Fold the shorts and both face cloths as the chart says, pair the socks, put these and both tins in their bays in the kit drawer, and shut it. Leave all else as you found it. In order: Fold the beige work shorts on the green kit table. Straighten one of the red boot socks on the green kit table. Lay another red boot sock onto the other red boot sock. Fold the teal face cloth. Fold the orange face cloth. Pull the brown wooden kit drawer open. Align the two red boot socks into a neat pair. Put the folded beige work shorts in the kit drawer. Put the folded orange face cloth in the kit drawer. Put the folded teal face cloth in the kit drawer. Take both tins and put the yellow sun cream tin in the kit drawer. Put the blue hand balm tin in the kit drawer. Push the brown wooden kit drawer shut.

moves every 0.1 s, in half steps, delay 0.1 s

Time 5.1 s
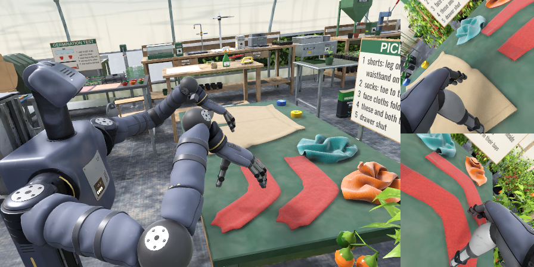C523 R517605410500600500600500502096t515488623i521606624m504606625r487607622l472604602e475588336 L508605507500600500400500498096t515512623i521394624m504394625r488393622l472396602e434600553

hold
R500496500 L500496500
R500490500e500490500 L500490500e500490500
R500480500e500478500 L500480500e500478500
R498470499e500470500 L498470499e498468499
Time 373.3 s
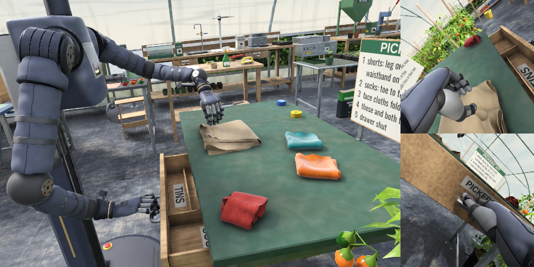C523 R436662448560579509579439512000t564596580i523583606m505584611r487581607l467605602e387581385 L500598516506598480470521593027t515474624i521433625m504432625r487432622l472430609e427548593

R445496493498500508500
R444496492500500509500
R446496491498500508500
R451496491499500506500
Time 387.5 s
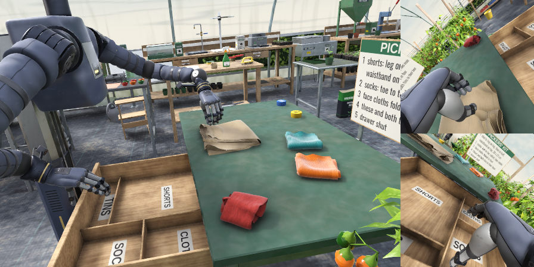C523 R401617423526596511595472513096t516487623i521604625m504606625r488607622l472603603e388541347 L499597516507598480470521593027t515474624i521433625m504432625r487432622l472430609e427548593

hold
R511500501
R523500503499498502500
R542500505499496502500
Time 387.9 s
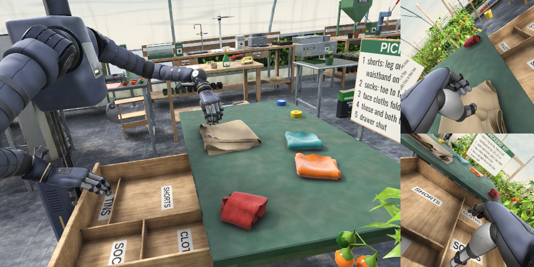C523 R402617423526596511595473514096t515487623i521606624m504606625r488607622l472603603e388540347 L499597516507598480470521593027t515474624i521433625m504432625r487432622l472430609e427548593

R559498507496496503500
R570496508496496503500
R574496508496496503500e541496494
R577494507496494503500e543492495
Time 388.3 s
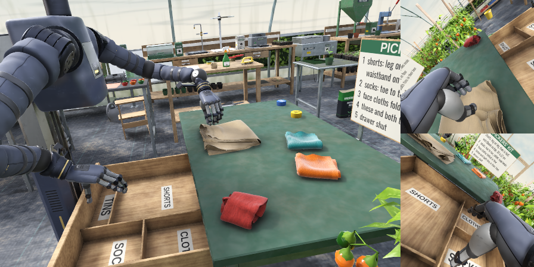C523 R415617425524597509595475517096t515487623i521606624m504606625r488607622l472603603e393539346 L499597516507598480470521593027t515474624i521433625m504432625r487432622l472430609e427548593

R578492505496494504500
R576492505496496504500
R576492505498496504500
R574490504496494503500
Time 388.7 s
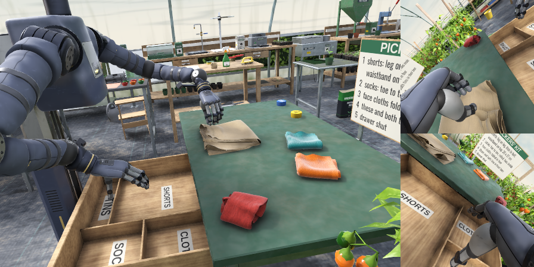C523 R432615426520598507595479522096t515487623i521606624m504606625r488607622l472603603e402538345 L499597516507598480470521593027t515474624i521433625m504432625r487432622l472430609e426548593

R574490504496494503500
R573490501496496503500
R573490501496496503500
R572488500495490506500
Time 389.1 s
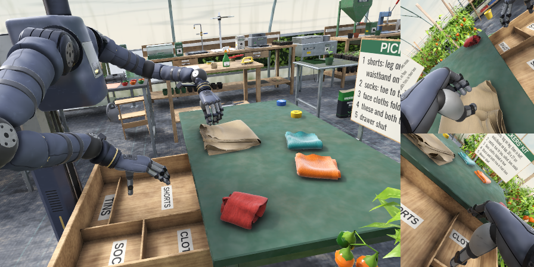C523 R449613427517598505595482526096t515487623i521606624m504606625r488607622l472603603e408536344 L499597516507598480470521593027t515474624i521433625m504432625r487432622l472430609e426548593

R572486496495484511500
R575482488494482513500
R576478482494480513500
R572474478494480513500
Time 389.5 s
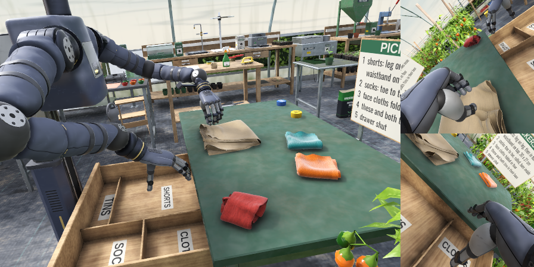C523 R465610425509600502592491538096t515487623i521606624m504606625r488607622l472603603e415532344 L499597516507598480470521593027t515474624i521433625m504432625r487432622l472430609e426548593

R572472473494480513500
R569474470493480514500
R568474467493482514500
R566478466494480513500
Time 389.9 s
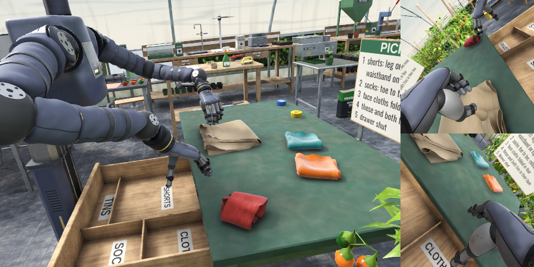C523 R481604419499600497585502552096t515487623i521606624m504606625r488607622l472603603e421525343 L499597516507598480470521593027t515474624i521433625m504432625r487432622l472430609e426548593

R563484469494480513500
R557488471497476510500
R553490471500472504500
R550492467500470500500
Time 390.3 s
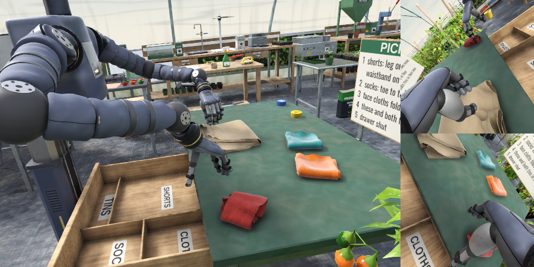C523 R494600412492599494575510565096t515487623i521606624m504606625r488607622l472603603e426525345 L499597516507598480470521593027t515474624i521433625m504432625r487432622l472430609e426548593

R548492466501470498500
R549492464501470498500
R547494463501470498500
R543498463500470500500
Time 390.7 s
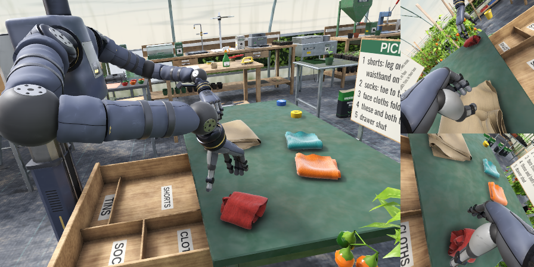C523 R505599404494600493558509581096t515487623i521606624m504606625r488607622l472603603e430527347 L499597516507598480470521593027t515474624i521433625m504432625r487432622l472430609e426548593

R538498465500472500500
R529498470501478498500
R520498479499486497500
R510500489498492499500
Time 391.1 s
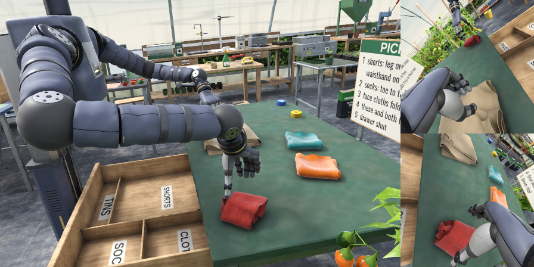C523 R513598397496600493543508590096t515487623i521606624m504606625r488607622l472603603e435531350 L499597516506598480470521593027t515474624i521433625m504432625r487432622l472430609e426548593

R503500495
hold
R500500500500500500500
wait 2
R499504502
